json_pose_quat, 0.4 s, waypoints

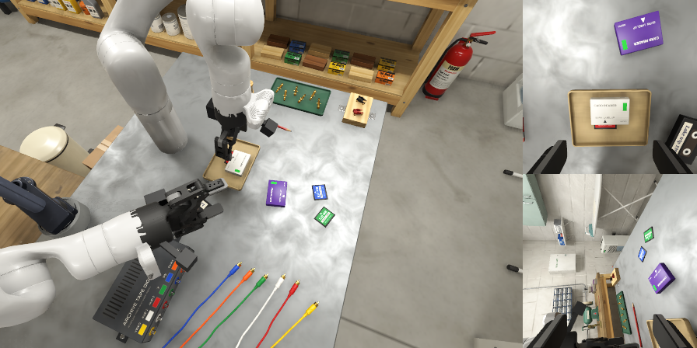R 361 208 182, 42 87 -26, -11 -24 -97, 85. L 282 366 119, -8 -2 -100, 18 -98 1, 85. Camera 546 94 647, -27 38 -88, 85 53 -3
{"right": {"position": [0.361, 0.208, 0.182], "rotation": [0.592, -0.774, 0.177, -0.136], "gripper": 0.085}, "left": {"position": [0.282, 0.366, 0.119], "rotation": [0.008, 0.995, 0.091, -0.039], "gripper": 0.085}}

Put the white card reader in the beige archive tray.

{"left": {"position": [0.282, 0.366, 0.135], "rotation": [0.009, 0.995, 0.092, -0.042]}}
